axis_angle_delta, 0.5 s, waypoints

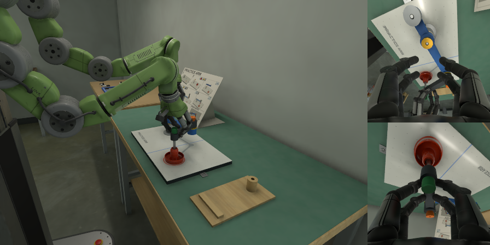R 532 -93 131, 28 25 -93, -66 75 0, 19, tips 18 -17 147, 18 18 147, -18 15 146, -18 -14 146. L 554 97 174, -3 -23 -97, 99 -16 1, 41, tips 18 28 147, 18 -28 147, -18 -28 147, -18 27 147. Base. Camera 311 -795 461, 30 88 -38, 95 -31 2

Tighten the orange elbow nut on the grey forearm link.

right position: 0.0 -0.1 0.1; rotation: 0.67 -0.63 -0.39 0.4; gripper: 0.4; thumb: 0.0 2.7 -1.3; index: 0.0 -4.0 -2.2; middle: 0.0 -3.6 -2.4; ring: 0.0 3.4 -2.2
left position: 1.9 -3.4 0.1; rotation: -0.04 0.06 1.00 62.3; gripper: 4.1; thumb: 0.0 0.1 0.0; index: 0.0 0.0 0.0; middle: 0.0 0.0 0.0; ring: 0.0 0.0 0.0
base: 0.0 0.0 0.0
